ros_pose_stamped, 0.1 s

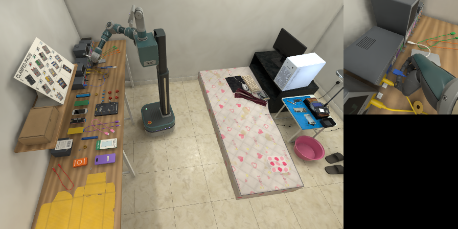R 602 -351 25, 46 12 -88, -6 -98 -17, 4, tips 21 33 106, 18 60 108, 6 46 63, -11 43 55, -22 42 50. Base. Camera 194 1417 1305, -15 -58 -80, -96 27 -1
pose: {position: {x: 0.6022, y: -0.3511, z: 0.0247}, orientation: {x: -0.968, y: 0.049, z: -0.235, w: 0.074}}
gripper: {position: 0.0044}
thumb: {thumb_x: 0.0209, thumb_y: 0.0332, thumb_z: 0.1058}
index: {index_x: 0.0180, index_y: 0.0596, index_z: 0.1083}
middle: {middle_x: 0.0064, middle_y: 0.0455, middle_z: 0.0627}
ring: {ring_x: -0.0106, ring_y: 0.0434, ring_z: 0.0554}
little: {little_x: -0.0222, little_y: 0.0420, little_z: 0.0502}
base: {forward: 0.0000, left: 0.0000, turn_left: 0.000}

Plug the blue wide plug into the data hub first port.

pose: {position: {x: 0.6053, y: -0.3515, z: 0.0248}, orientation: {x: -0.968, y: 0.045, z: -0.234, w: 0.076}}
gripper: {position: 0.0000}
thumb: {thumb_x: 0.0201, thumb_y: 0.0402, thumb_z: 0.1020}
index: {index_x: 0.0191, index_y: 0.0514, index_z: 0.1041}
middle: {middle_x: 0.0064, middle_y: 0.0455, middle_z: 0.0628}
ring: {ring_x: -0.0108, ring_y: 0.0435, ring_z: 0.0551}
little: {little_x: -0.0217, little_y: 0.0420, little_z: 0.0502}
